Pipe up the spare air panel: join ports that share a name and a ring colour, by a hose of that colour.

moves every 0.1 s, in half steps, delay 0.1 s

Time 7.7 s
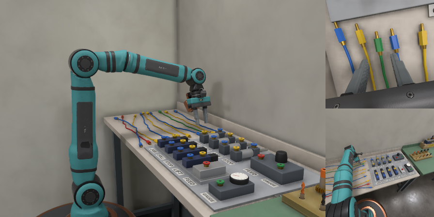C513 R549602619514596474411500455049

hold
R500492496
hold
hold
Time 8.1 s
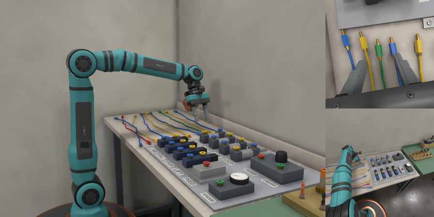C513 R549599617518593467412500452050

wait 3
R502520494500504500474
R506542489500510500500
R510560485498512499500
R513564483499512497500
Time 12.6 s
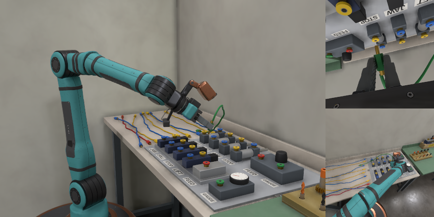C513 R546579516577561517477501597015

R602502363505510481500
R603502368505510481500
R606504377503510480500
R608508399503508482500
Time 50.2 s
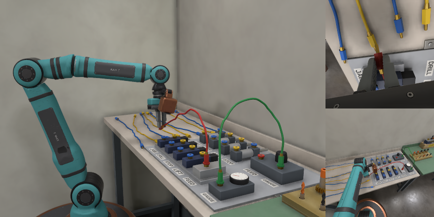C513 R501595583502598481590506543013

R653444531424528474500
R656442533421526471500
R652446522424522470500
R643452506432518470500
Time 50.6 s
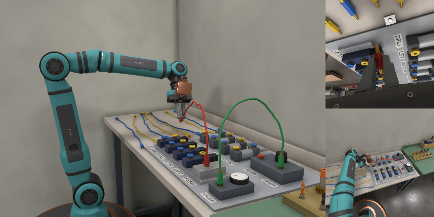C513 R525586588507582443596509525013

R620464474445514475500
R597478440462508482500
R573490412474504488500
R558498396485502494500
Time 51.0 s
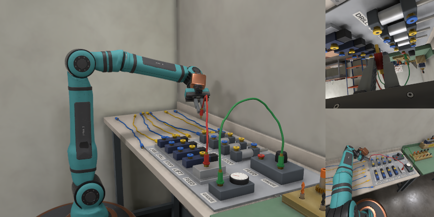C513 R546580586511558419599502514013

R550502388491500497500
R546504387493500497500
R545504384493500497500
R543504384492500499500
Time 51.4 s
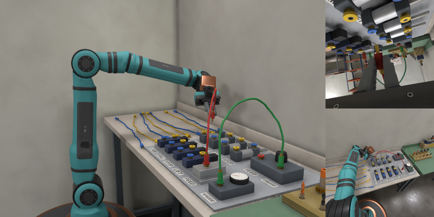C513 R555580569511552415599500513013

R543506384
R545506384494498500500
R544506386494498498500
R544504386493498497500
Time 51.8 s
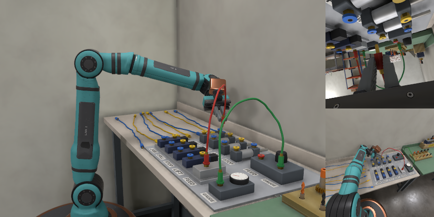C513 R563582551511549414599500513013

R543506386492500499500
R543506384
R543504384494500500500
R545504384494500498500
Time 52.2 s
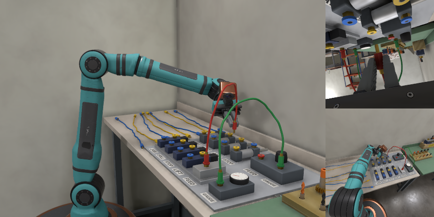C513 R570583533512546412599500513013

R544504386493500497500
R544506386
R541508389494498500500
R540510393494498500500
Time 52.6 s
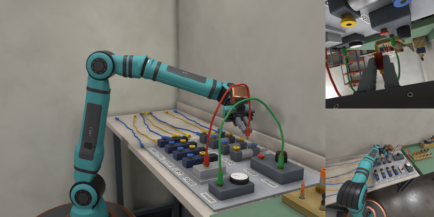C513 R578583514512543410599499513013

R531516416
R519528443496500499500
R509528469
R502518488498500499500
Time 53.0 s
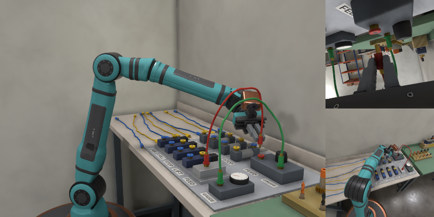C513 R584587499513541409599499513013

hold
hold
hold
hold
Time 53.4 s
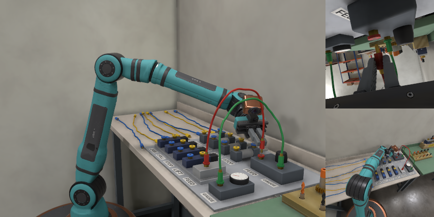C513 R585589498513540409599499513013

hold
R497502503498500499500
R496508505496500499500
R496512505
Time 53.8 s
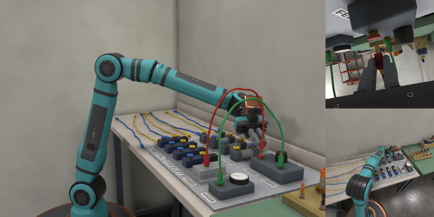C513 R584589498513540409599499513013

R497516503
R497518501
R497522501
R498528499504500500500
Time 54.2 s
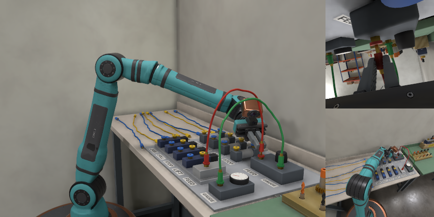C513 R584592498513538409599499513013

R499536497506500500500
R500536496508500501500
R500536496507500503500
R498532495
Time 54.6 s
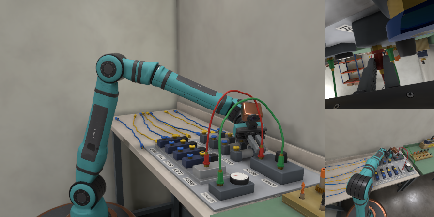C513 R584595498513539409599498514013

R500530496
R499514497504502501500
R498498499500502500500
R498494499
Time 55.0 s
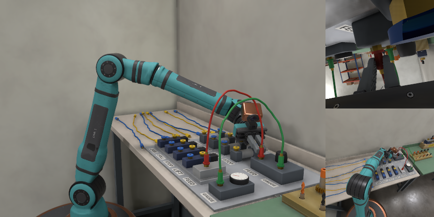C513 R584595498513538409599499514013

hold
hold
R496494499498498499500
hold
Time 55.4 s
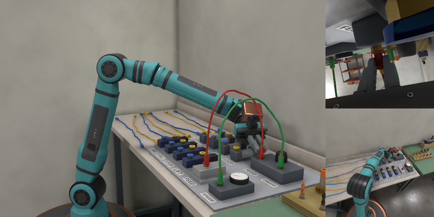C513 R584595498512539409599499513013

hold
hold
R498494499498500499513
hold
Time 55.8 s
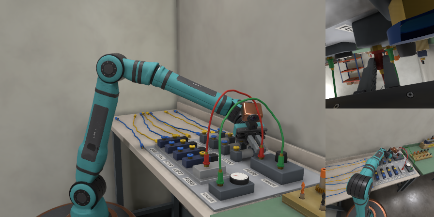C513 R584595498513538409599499514013

hold
hold
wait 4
R497496503
hold
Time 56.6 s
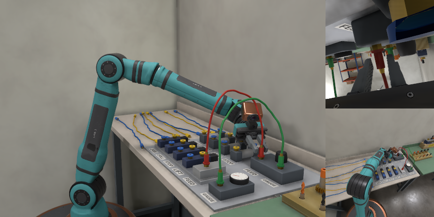C513 R584595498513538408599499514026

hold
hold
hold
R496478511
R495456524
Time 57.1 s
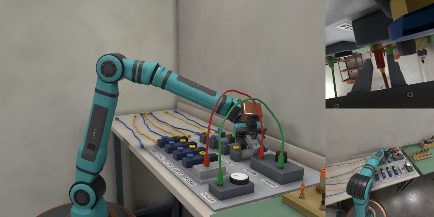C513 R584595498513538408599499514026

R489430541501498503500
R483418558502494511500
R467430577504484536500
R447450596506470560500
